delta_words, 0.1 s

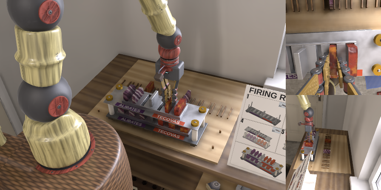R 44 800 935, -1 100 0, 88 1 -48, 15. Base. Camera 956, -5 63 77, 100 8 0

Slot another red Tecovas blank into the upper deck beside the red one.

R right 0 open 9 B500500500
